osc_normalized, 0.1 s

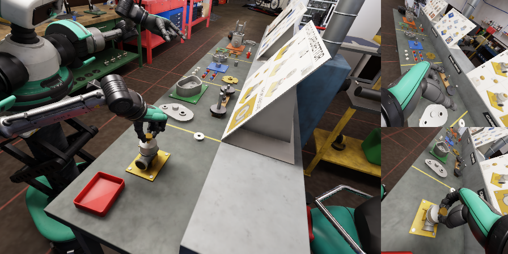R 563 -130 124, -1 0 -100, 31 95 0, 17, tips 15 29 125, 24 61 126, 6 63 125, -10 43 56, -22 42 51. L 522 269 304, 81 -35 -47, -34 -93 12, 65, tips 15 10 124, 15 -98 126, 6 -43 74, -10 -40 66, -21 -39 60. Camera 762 -558 537, -13 77 -62, 97 24 9

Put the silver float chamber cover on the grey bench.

[0.007, -0.013, 0.075, 0.057, -0.034, -0.031, 0.95, 0.000, 0.000, 0.000, 0.000, 0.000, 0.000, 0.000, 0.000, 0.000, 0.000, 0.000, 0.000, 0.000, 0.000, 0.000, 0.010, -0.118, -0.037, 0.029, 0.007, -0.086, -0.06, 0.000, -0.015, -0.002, 0.000, -0.009, 0.000, 0.000, 0.000, 0.000, 0.000, 0.000, 0.000, 0.000, 0.000, 0.000]
